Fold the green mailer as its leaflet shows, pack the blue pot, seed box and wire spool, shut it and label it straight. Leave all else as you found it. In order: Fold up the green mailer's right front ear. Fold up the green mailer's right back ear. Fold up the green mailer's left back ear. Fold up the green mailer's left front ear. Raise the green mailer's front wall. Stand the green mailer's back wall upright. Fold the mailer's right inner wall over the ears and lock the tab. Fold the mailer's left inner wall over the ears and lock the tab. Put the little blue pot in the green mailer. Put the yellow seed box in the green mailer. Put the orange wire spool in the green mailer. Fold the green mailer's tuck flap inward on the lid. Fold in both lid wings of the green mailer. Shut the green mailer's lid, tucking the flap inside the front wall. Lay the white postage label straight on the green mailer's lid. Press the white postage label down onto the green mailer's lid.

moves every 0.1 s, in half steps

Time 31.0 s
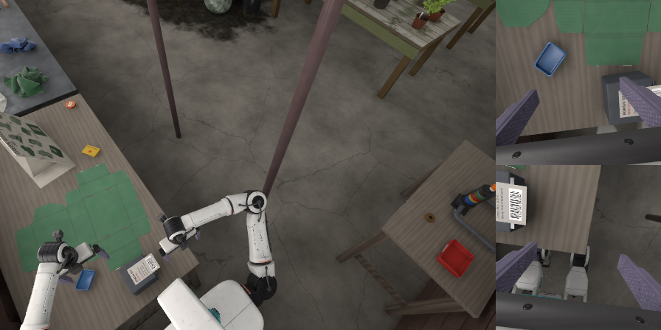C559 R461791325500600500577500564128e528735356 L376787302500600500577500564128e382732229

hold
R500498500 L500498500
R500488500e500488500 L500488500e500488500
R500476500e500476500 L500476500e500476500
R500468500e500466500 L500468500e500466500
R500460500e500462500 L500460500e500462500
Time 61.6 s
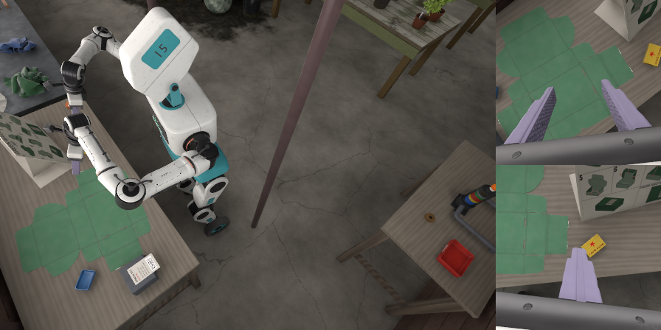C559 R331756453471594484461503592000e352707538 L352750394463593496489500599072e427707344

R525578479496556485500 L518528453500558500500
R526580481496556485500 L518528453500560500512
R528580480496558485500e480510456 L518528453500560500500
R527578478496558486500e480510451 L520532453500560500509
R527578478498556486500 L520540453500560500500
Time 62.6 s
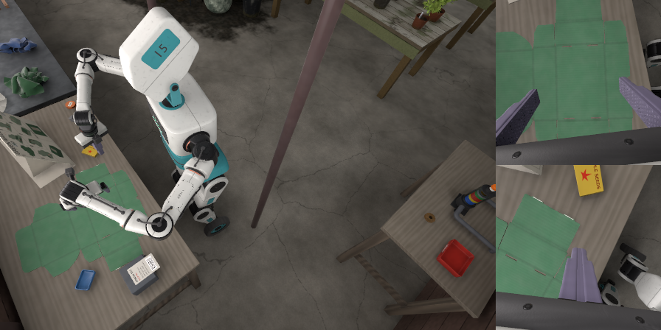C559 R346801441492600501565504576000e341719513 L362779370478593531581500558126e448730327

R523568479496550486500e495532474 L505604488498514501500
R520554482497540490500 L503604495
R514532490498522494500 L502608499
L498602501500500500500
L500592500
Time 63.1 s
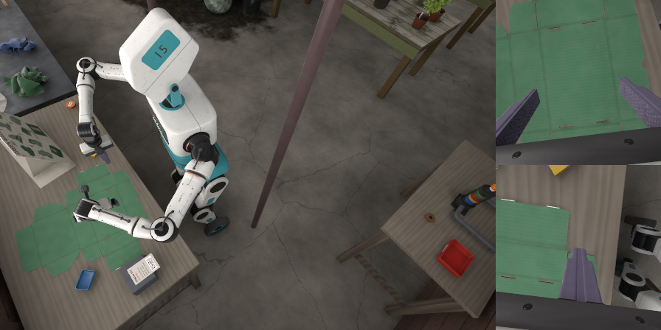C559 R350813437500600501585500553000e340725509 L363805368480593532585500553126e449743329

R500500500498500501500 L500576500
R500500500 L500544500
hold
hold
hold
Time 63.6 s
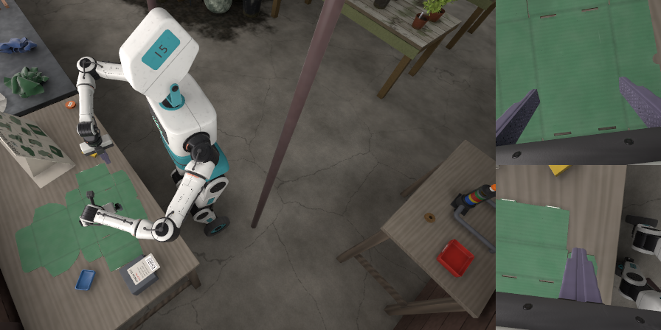C559 R350813437500600500585500553000e340725509 L363819368480593532585500553126e449748330

hold
hold
R499504504 L498526501
R498510509 L498552501
R497518511 L501556502
R497520513 L500544500
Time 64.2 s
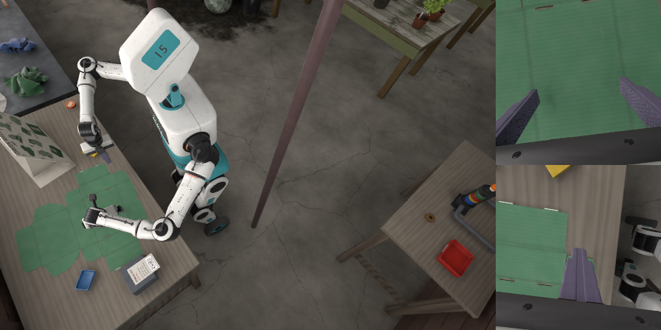C559 R350815439500600500585500553000e341726510 L363827368480593532585500553126e449752332

R497522518 L502532501
R497524519 L503524503
R497524518 L503522518e495502505
R497522513 L499522535
R497518511 L497522551500502500500
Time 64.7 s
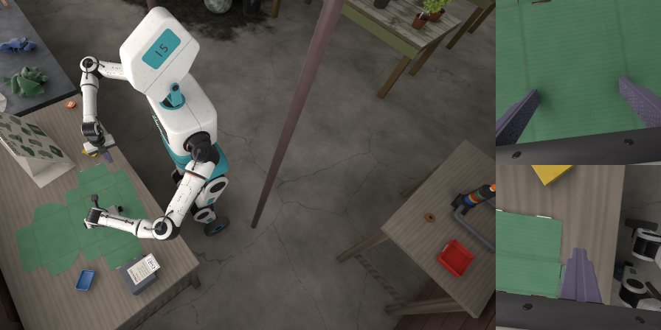C559 R349820443500600500585500553000e341729514 L363830369480593532585500553126e448752333

R497514511 L497522551
R497508505 L499522535
hold
hold
L503520512
hold
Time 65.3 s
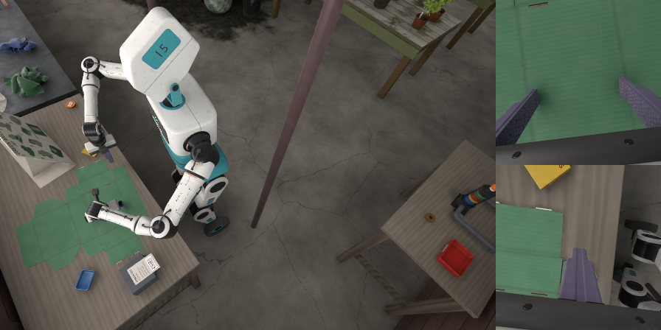C559 R349823445500600500585500553000e341730515 L362830376480593531585500553126e446753334

hold
R498500499
hold
R498500499
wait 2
R496526493 L505528505500498500500
R493548489 L508536500
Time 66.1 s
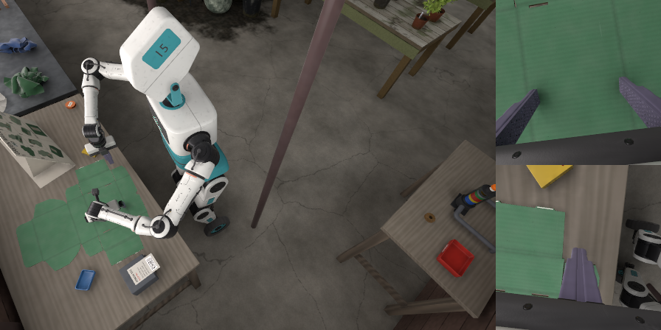C559 R348826444500600500585500553000e341731514 L362830376480593532585500553126e446753335

R497546488 L510538497
R503532487500498500500
R511518478
R515506471
R513500478
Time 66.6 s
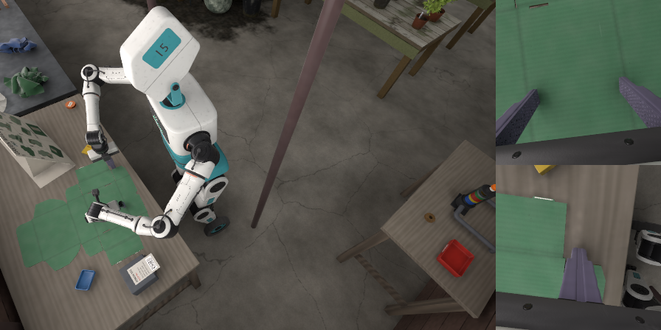C559 R349832441499600502585500553000e341735508 L362830376480592533585500553126e446753334

R509500481
R509498481 L508538500
R509494481 L510538499
R507490481 L508538500
R506484484 L507538502
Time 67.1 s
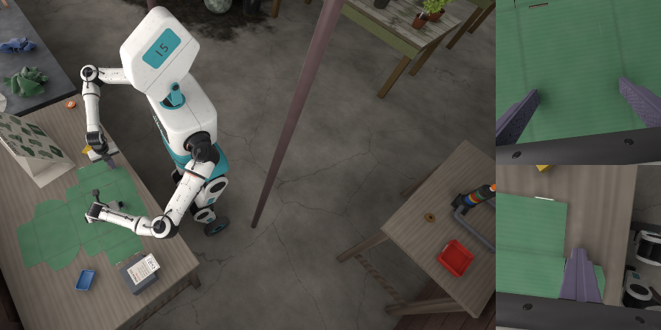C559 R350830440498600502584500554000e341735507 L362830375480593532585500552126e446753334

R507480481
R509476481 L507538502500496500500
R510470476
R505468486
R509468481
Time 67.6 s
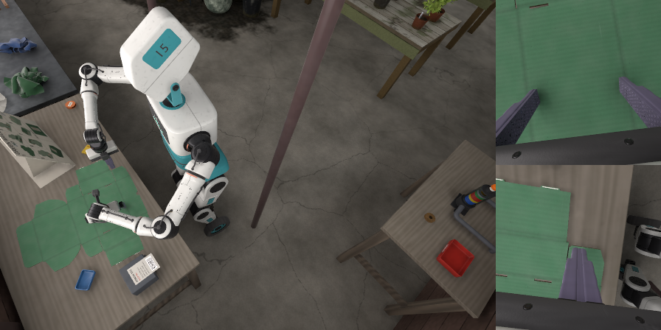C559 R352823436499600500584501554000e341732506 L362830375480592533585500552126e447753334

R517470471
R525478456 L507538502498496499500
R531486446e500492440
R534498441
R536510441
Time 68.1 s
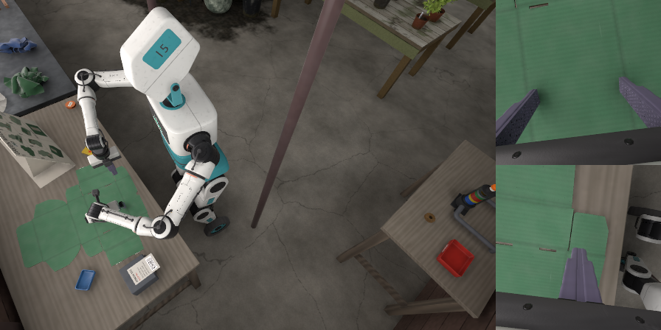C559 R361818423499600500584500554000e340730494 L362830375480592533585500552126e446753334

R533528445
R526542451
R520550466 L507538502
R511548478
R505530488
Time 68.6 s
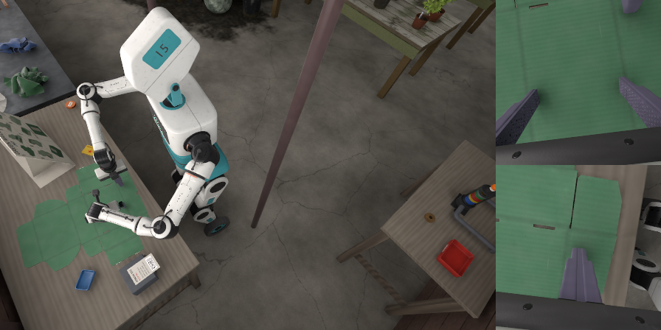C559 R367828414500600500584500554000e344737480 L362830375480592533585500552126e446753334

R498504492
R483464484
R470430475
R455424487
R439440513
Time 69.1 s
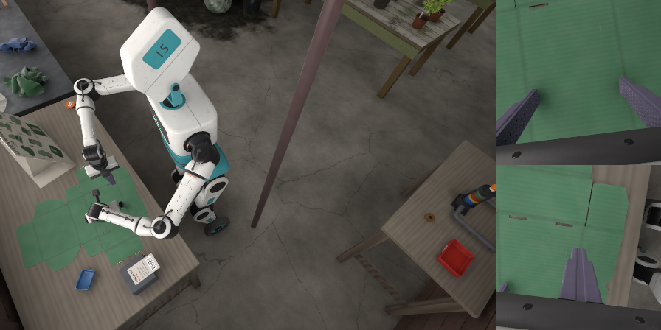C559 R360815410499600500584501554000e343731480 L362830375480592533585500552126e446753334

R429470544
R425496568
R422510577
R419512576
R416518571e500498566
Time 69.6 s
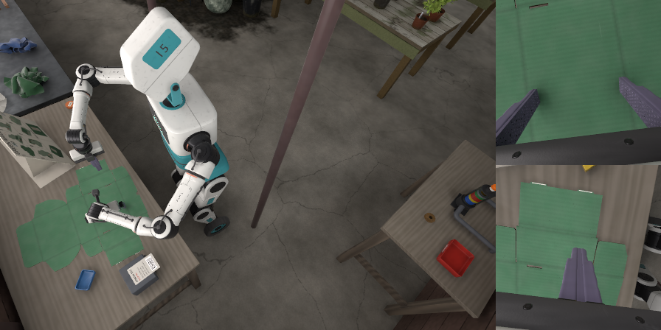C559 R341814428500600499584501554000e340729501 L362830375480592533585500552126e446753334

R412522566e502496551
R412526564
R414530559
R428548549
R445564536
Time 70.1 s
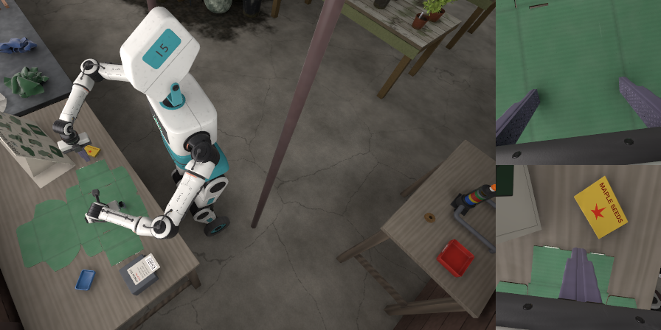C559 R318824446500600500584500554000e341731512 L362830376480592533585500552126e446753334

R471560516
R495544497
R511524478
R517510471
R510502476
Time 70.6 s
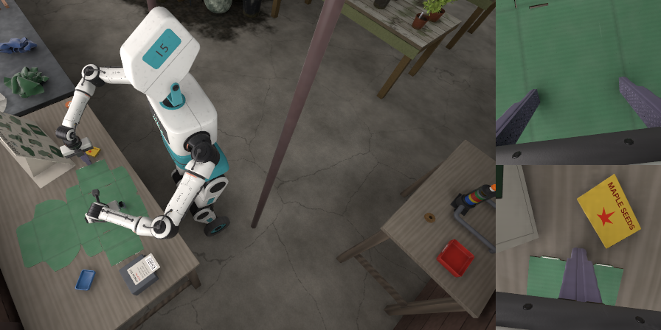C559 R317832445499600501584500554000e341736509 L362830375480592532585500552126e446753334

R508500483
R508498483
R508494483
R508490483
R508486483
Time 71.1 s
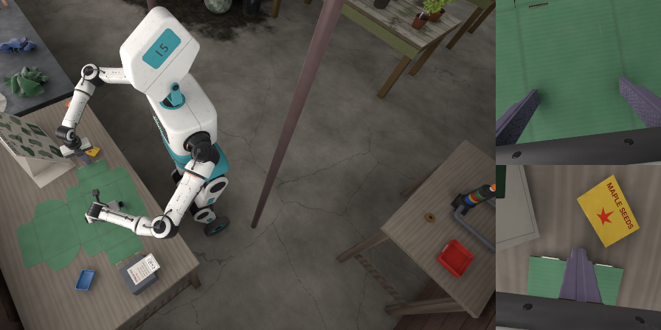C559 R317830445498600502584500553000e341735508 L362830375480593532585500552126e446753334

R509482481
R509478479
R512468476
R515462471
R521464463
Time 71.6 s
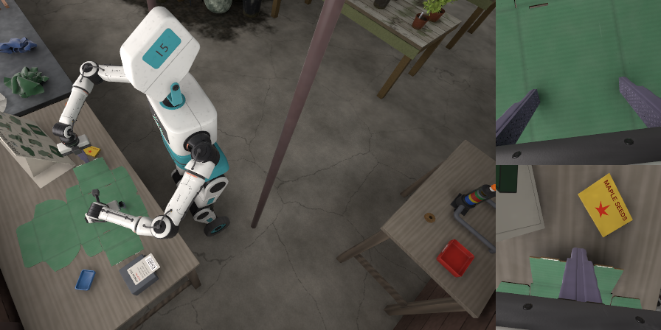C559 R319822442498600502585500553000e341732509 L362830375480592532585500552126e446753334

R521470463
R502476493
R479484520
R466490491
R463496440
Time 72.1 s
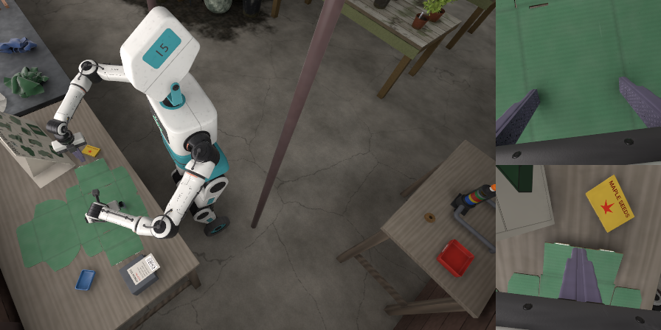C559 R315816438500600500584501554000e340729508 L362830375480592532585500552126e446753334

R464500413
R464504413
R463524425
R464546437
R473560455
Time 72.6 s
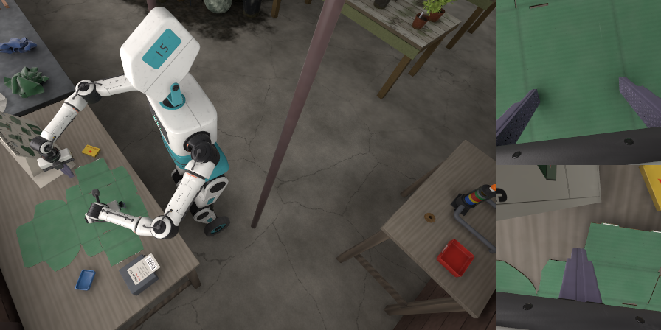C559 R306822418501600500584499554000e343735482 L362830375480592533585500552126e446753334

R486564473
R494554485
R501536487
R509518479
R515508471
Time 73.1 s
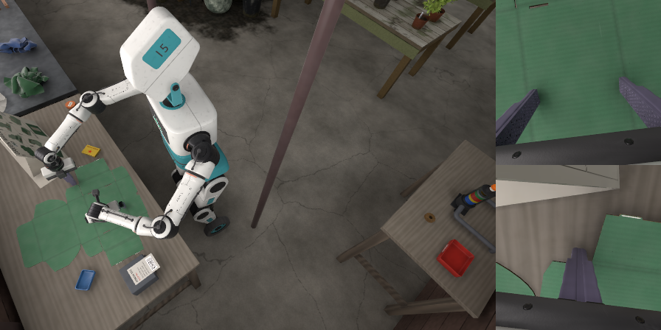C559 R307832413500600500584500554000e348742472 L362830375480592532585500552126e446753334

R511502478
R506500484
hold
hold
hold
R506498486
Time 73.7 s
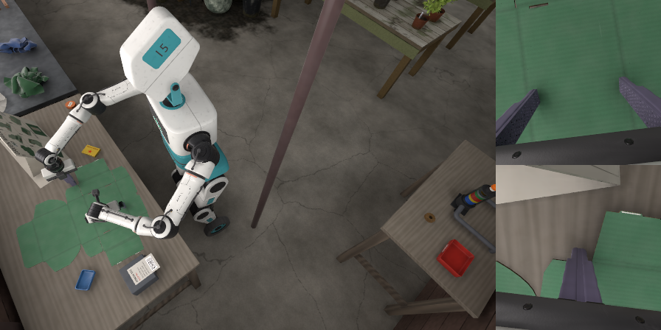C559 R307831413499600501585500553000e348742471 L362830375480593532585500553126e446753334

R506496486
R508492485
R508488485
R508484485
R510480483
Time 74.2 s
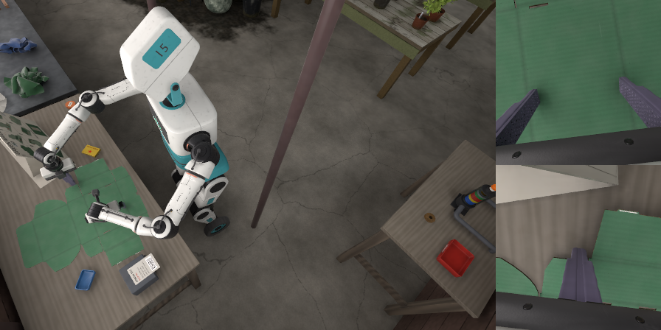C559 R308828411499600500584501554000e347740471 L362830375480592532585500553126e446753334

R503474489
R503470489
R509470481
R517472471499500502500
R525478456493500512500
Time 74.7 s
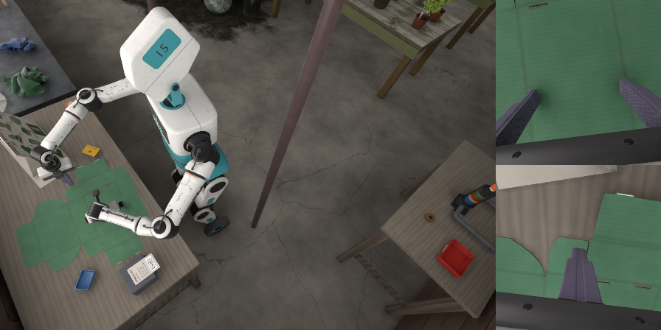C559 R311820406498600499584502554000e347735471 L362830375480592532585500553126e446753334

R531486446487500520500e490474517
R536498441485500521500
R536510442488500516500
R533528445494500508500
R527542453
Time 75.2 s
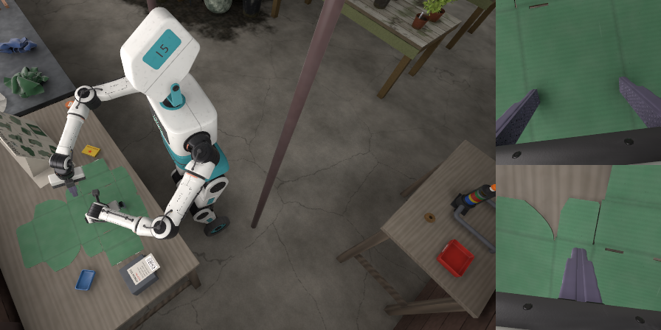C559 R320819393483598489583521553000e347733469 L362830375480592532585500553126e446753334

R520552466
R512550476
R505532488
R501506498
R513466503501500498500
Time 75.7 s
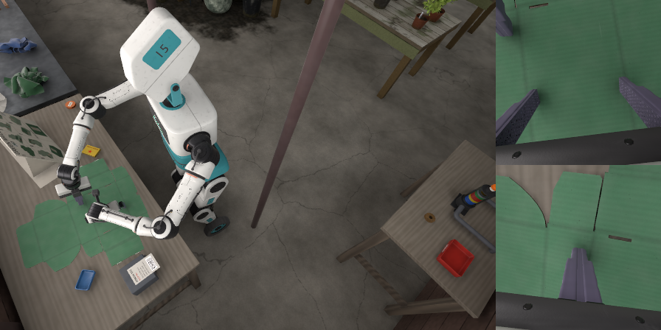C559 R325828386482598489583521553000e351739463 L362830375480592532585500553126e446753334

R531434506503500495500
R536428509503500495500
R529440509503500495500
R518466503
hold
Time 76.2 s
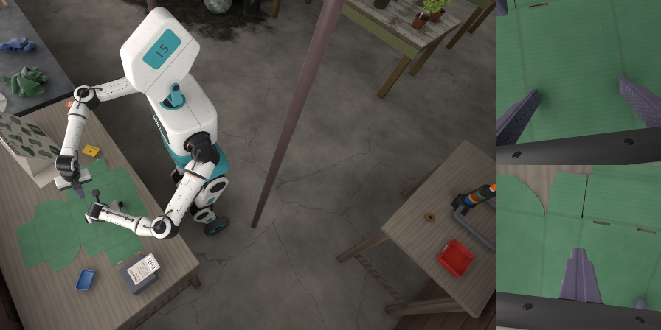C559 R333812388485598490583518553000e348729467 L362830375480592532585500553126e446753334

hold
hold
hold
R498502499
R498504499
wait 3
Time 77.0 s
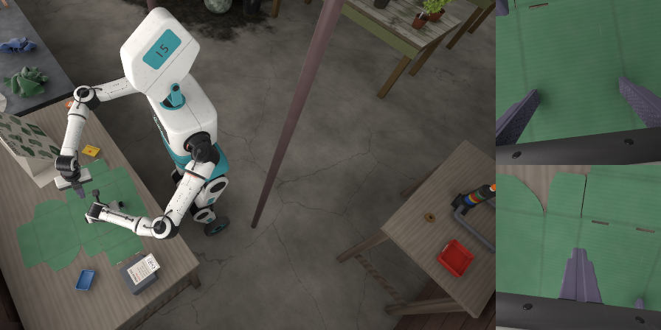C559 R333812388486599491583517553000e348729467 L362830375480592532585500553126e446753334

R502482514501500498500
R507462533
R514470565503500495500
R521492592506500492500
R525502605508500490500
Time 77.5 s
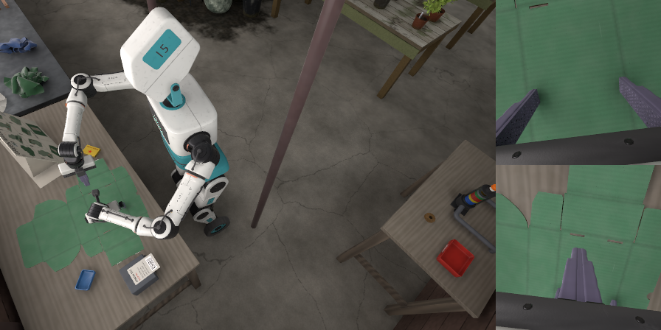C559 R337806405489599493584513553000e343724480 L362830375480592532585500553126e446753334

R525504605506500490500
R525504605506500490500
R525506605508500490500
R527508605508500490500e500492585
R526516601508500492500
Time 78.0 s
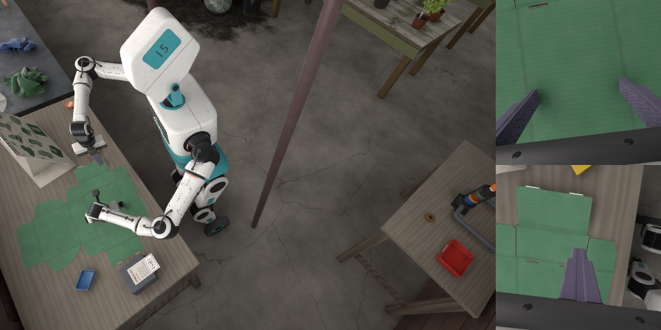C559 R345807434497600498584504554000e340722505 L362830375480592532585500553126e446753334

R518546574507500494500
R510580543505500495500
R503590518
R497580505
R498548501
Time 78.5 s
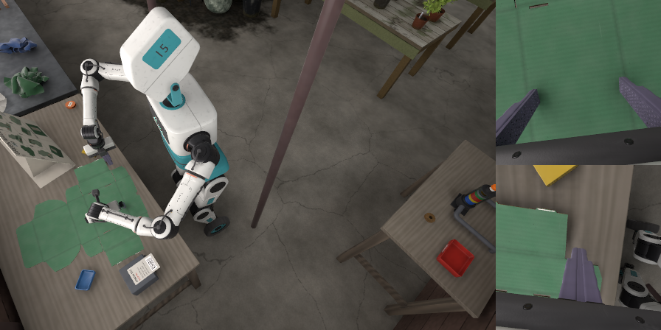C559 R348826443500600500584500554000e341730512 L362830375480592532585500553126e446753334

hold
hold
hold
R500524492
R506542484
R514532475
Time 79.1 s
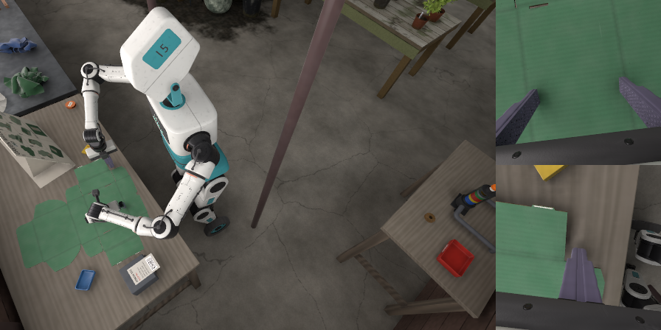C559 R348830441500600500584500554000e341734509 L362830375480592532585500553126e446753334

R518512468
R513502474e498498478
R512502476e499496488
R512500476
R512496476 L507538502
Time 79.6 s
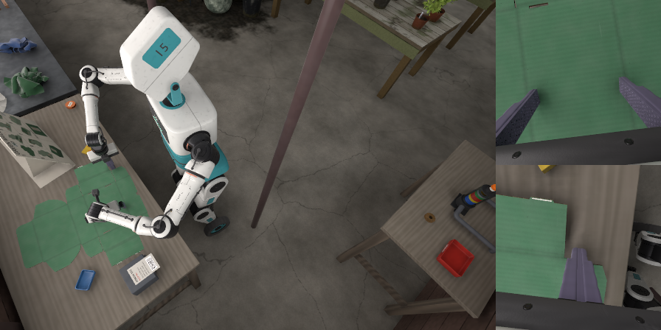C559 R349831440498600503585500553000e341734505 L362830375480593532585500553126e446753334

R512492474
R509486479 L504538507
R509480479 L504538507
R511476478
R512470476
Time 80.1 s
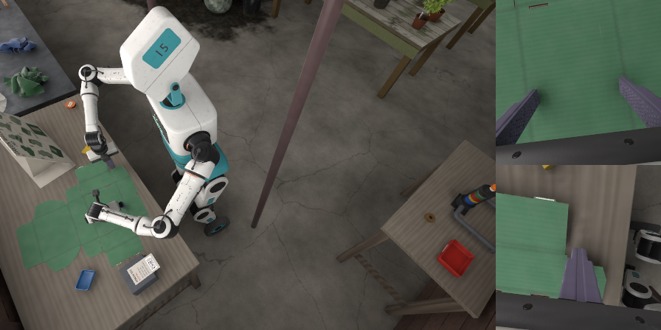C559 R350828438498600503585500553000e340732505 L362830375480593532585500553126e446753334

R513466474
R519466464
R525470454
R533480445
R536488442
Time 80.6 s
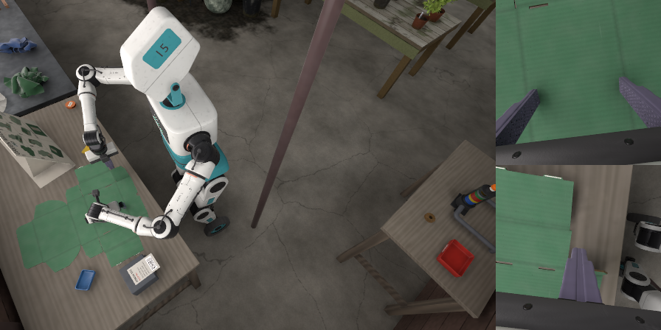C559 R356819430499600501584500554000e340729499 L362830375480593532585500553126e446753334

R537500440
R536512441
R530528444
R526540451
R520550466e512522461
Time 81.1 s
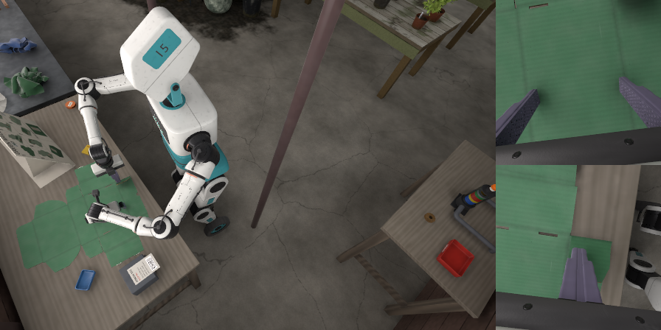C559 R365823415500600501584500554000e343734482 L362830375480593532585500553126e446753334

R513548478
R505532488
R498506492
R485468481
R469432471
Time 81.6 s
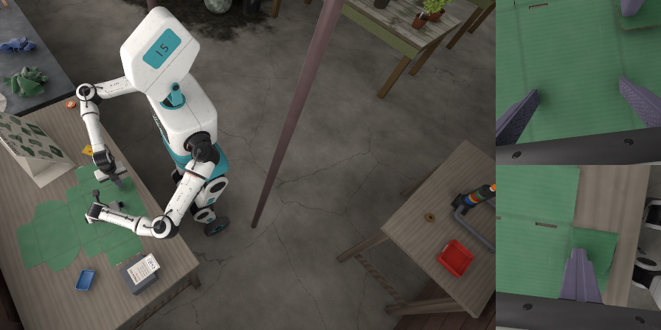C559 R366826410500600500584500554000e344735478 L362830375480593532585500553126e446753334

R453424488
R440438514
R429468544
R423496567
R420510578
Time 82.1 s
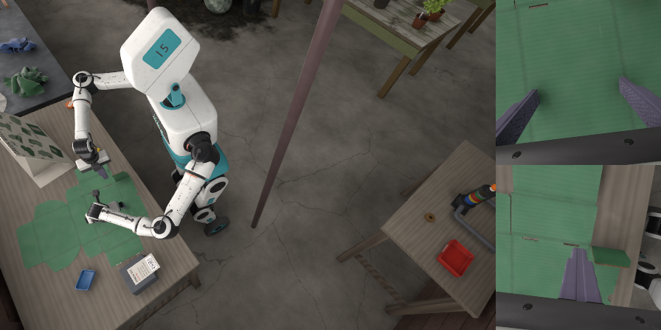C559 R350813417500600500584500554000e341728490 L362830375480593532585500553126e446753334

R419514576
R416518571
R413522567
R412526564
R414532559e504506536
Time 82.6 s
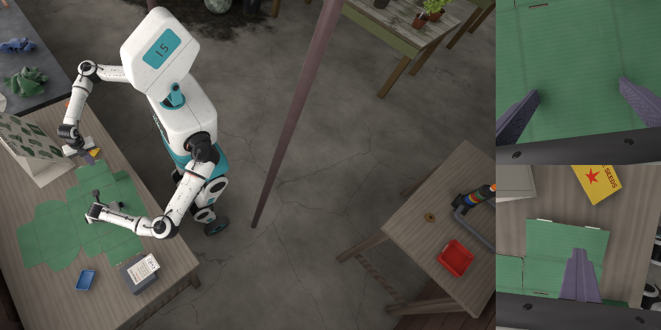C559 R327818437500600500584500554000e340729508 L362830375480593532585500553126e446753334

R428548547e503514520
R445562534e504526505
R471560516e503526495
R493546498e501518487
R511526478
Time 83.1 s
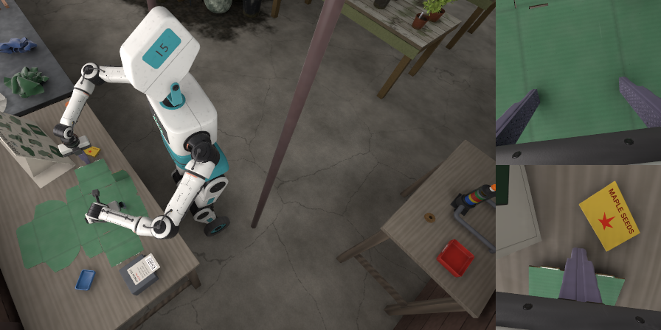C559 R316831445500600500584500554000e341734509 L362830375480593532585500553126e446753334

R518510468
R514504475
R507502481
R508500483
R508496483
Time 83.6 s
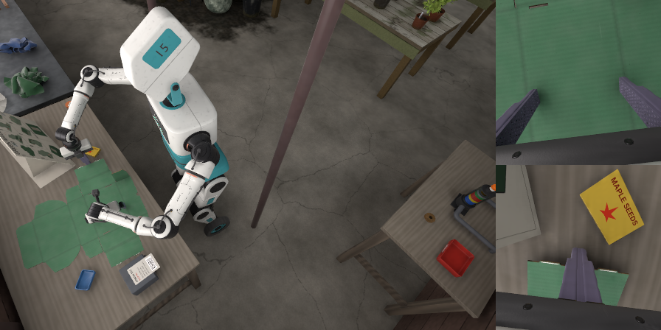C559 R317831443499600502585500553000e341735507 L362830375480593532585500553126e446753334

R507492481 L504538507
R508490483
R508486483 L504538507
R509480481
R509472479
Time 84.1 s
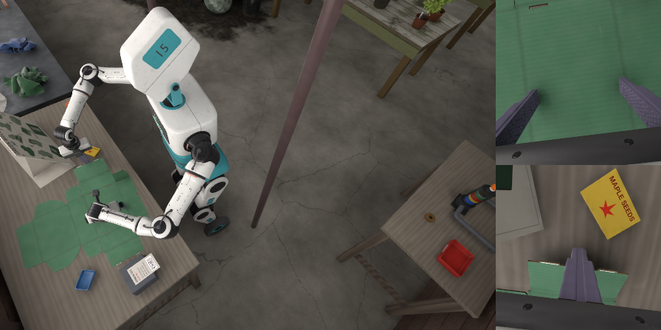C559 R318827442499600501584500554000e341733507 L362830375480593532585500553126e446753334

R511466478
R513466474
R513470474
R496474501
R475480523
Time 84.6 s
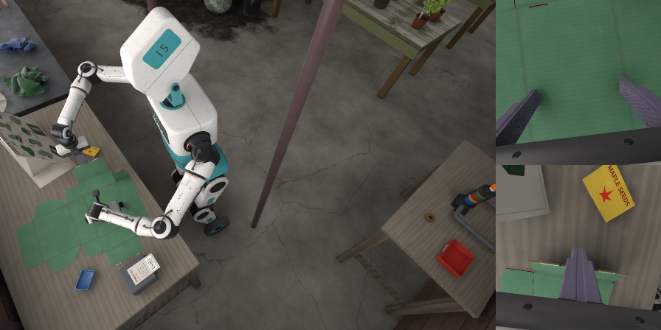C559 R320818438500600501584500554000e340729507 L362830375480593532585500553126e447753334

R464488491
R463496440
R464502413
R464506414
R465524425
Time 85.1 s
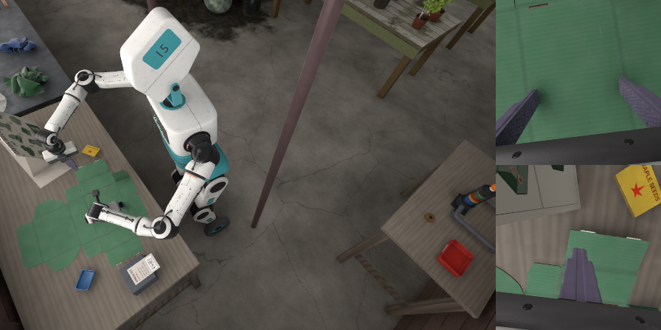C559 R311816425500600500584499554000e341731490 L362830375480593532585500553126e447753334

R466546437
R473562455
R484564473
R494552485
R498536486
